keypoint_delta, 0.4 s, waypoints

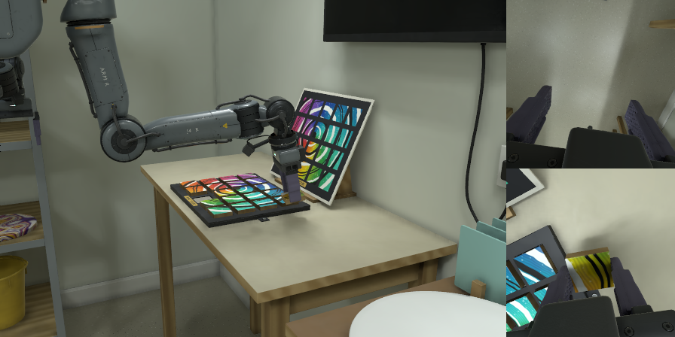R 94 375 1138, 17 98 4, 18 1 -98, 49. L -671 279 1329, 0 100 0, 91 0 42, 94. Base. Camera 1246, 0 26 96, 100 1 0

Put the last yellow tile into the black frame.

R403500566531493499457507517 L499500500501499500501499500 B500500500
